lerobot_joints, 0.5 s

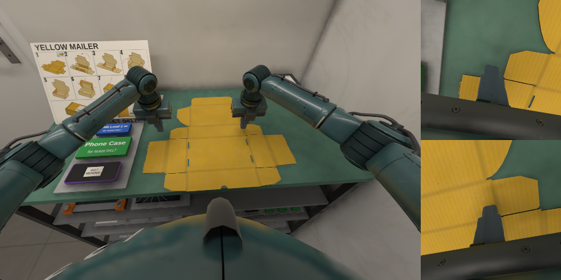R joints 70 17 -70 67 61 -87 38, 594 -99 819, 16 2 -99, 12 -99 0, 0. L joints 57 32 -51 85 52 -98 46, 555 213 826, 16 3 -99, 13 -99 -1, 0. Torso joints 331. Base. Head 3 47. Camera 109 4 1258, 67 3 -74, 5 -100 0
{"right_j1.pos": 69.8, "right_j2.pos": 17.1, "right_j3.pos": -69.8, "right_j4.pos": 66.5, "right_j5.pos": 61.1, "right_j6.pos": -87.0, "right_j7.pos": 38.2, "right_grip.pos": 0, "left_j1.pos": 56.6, "left_j2.pos": 31.8, "left_j3.pos": -51.4, "left_j4.pos": 84.6, "left_j5.pos": 52.5, "left_j6.pos": -98.3, "left_j7.pos": 45.5, "left_grip.pos": 0, "t1.pos": 330.7, "forward.pos": 0.0, "left.pos": 0.0, "turn_left.pos": 0.0, "pan.pos": 2.9, "tilt.pos": 47.5}

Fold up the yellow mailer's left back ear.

{"right_j1.pos": 69.3, "right_j2.pos": 16.5, "right_j3.pos": -70.0, "right_j4.pos": 65.1, "right_j5.pos": 60.6, "right_j6.pos": -85.9, "right_j7.pos": 37.7, "right_grip.pos": 0, "left_j1.pos": 55.2, "left_j2.pos": 30.9, "left_j3.pos": -52.1, "left_j4.pos": 83.2, "left_j5.pos": 50.7, "left_j6.pos": -95.6, "left_j7.pos": 45.5, "left_grip.pos": 0, "t1.pos": 330.6, "forward.pos": -0.2, "left.pos": -0.1, "turn_left.pos": 0.0, "pan.pos": 2.9, "tilt.pos": 47.5}
